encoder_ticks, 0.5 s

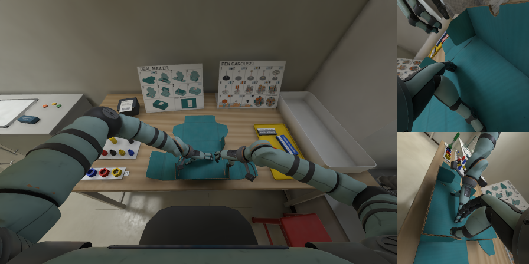R joints 25 52 -49 121 65 -56 15, 353 -112 104, 5 8 -100, 49 87 10, 37, tips 13 13 105, 18 62 105, 3 64 105. L joints 79 23 -122 80 31 0 53, 405 -6 -2, 2 -3 -100, -19 98 -3, 81, tips 13 32 88, 17 -110 90, 4 -108 91. Torso joints 340. Base. Head 0 49. Camera 86 -1 665, 62 0 -78, 0 -100 0
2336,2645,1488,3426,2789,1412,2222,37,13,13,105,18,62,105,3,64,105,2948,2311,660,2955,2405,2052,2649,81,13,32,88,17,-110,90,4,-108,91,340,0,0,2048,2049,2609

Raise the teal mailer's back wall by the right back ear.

2481,2655,1427,3223,3199,1429,1741,20,13,23,103,18,56,104,3,59,105,2954,2282,625,2926,2416,2068,2660,81,11,21,97,17,-110,90,3,-86,101,339,0,0,2048,2049,2609
